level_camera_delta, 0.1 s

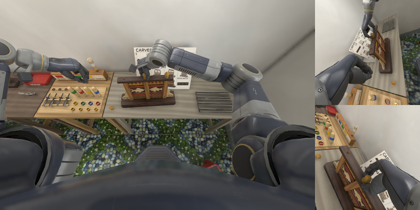R -69 443 417, -2 100 2, -55 -3 83, 23, tips 14 27 125, 24 64 126, 6 64 125, -10 43 56, -22 42 51. L -358 399 345, 8 100 4, -83 9 -56, 0, tips 15 -44 124, 24 -52 126, 6 -53 125, -10 -41 61, -21 -41 55. Base. Head 0 62. Camera 707, 0 88 47, 100 0 0

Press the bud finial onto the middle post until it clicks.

R500499500500500500508t500497500i499506500m500505500r500498506l500499503 L500500500500500500501t501496499i499503499m500501499r500500500l500500500 B500500500
